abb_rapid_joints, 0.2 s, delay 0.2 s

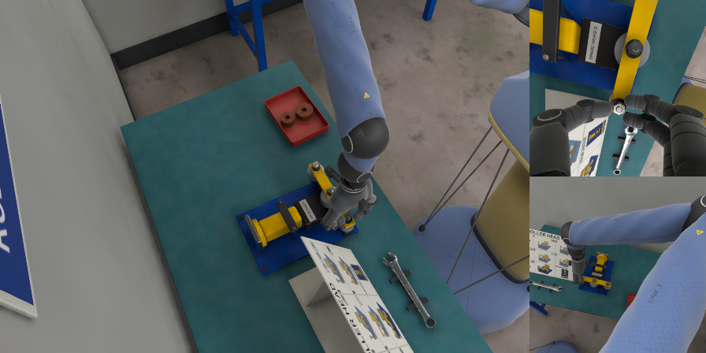R joints 114 24 -123 122 -59 7 -10, 618 -65 119, -1 0 -100, -97 -24 1, 17, tips 0 -20 159, 15 19 160, -15 19 160. Torso joints 751. Base. Camera 909 352 1182, -11 -50 -86, -93 35 -8
MoveAbsJ [113.8,23.7,-123.4,121.7,-59.3,7.0,-10.4], vmax, fine, tool0;
g_MoveTo 16.9;
Set_thumb [0.0,-20.4,158.5];
Set_index [15.2,18.8,160.2];
Set_middle [-15.2,19.1,159.8];
Set_torso [751.3];
Set_base [0.0,0.0,0.0];

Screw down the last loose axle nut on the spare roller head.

MoveAbsJ [116.1,22.0,-126.5,121.9,-56.2,8.0,-52.0], vmax, fine, tool0;
Set_thumb [0.0,-20.3,158.5];
Set_index [15.2,18.9,160.1];
Set_middle [-15.2,18.9,159.6];
Set_base [0.0,0.1,0.0];
